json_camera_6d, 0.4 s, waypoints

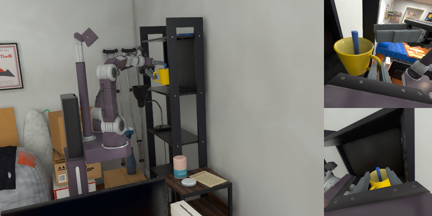R -22 -294 1962, 73 -3 68, 68 10 -73, 55. L -50 -207 2005, 48 55 -68, -87 18 -46, 10. Camera 1455, -6 -98 -18
{"right": {"position": [-0.022, -0.294, 1.962], "rotation": [0.049, -0.995, -0.091, 0.681, 0.100, -0.725], "gripper": 0.055}, "left": {"position": [-0.050, -0.207, 2.005], "rotation": [0.131, -0.814, -0.566, -0.866, 0.184, -0.465], "gripper": 0.010}}

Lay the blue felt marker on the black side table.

{"right": {"position": [0.010, -0.286, 1.998], "rotation": [-0.042, -0.985, -0.170, 0.682, 0.096, -0.725], "gripper": 0.044}, "left": {"position": [-0.050, -0.208, 2.005], "rotation": [0.123, -0.815, -0.567, -0.865, 0.192, -0.463], "gripper": 0.000}}
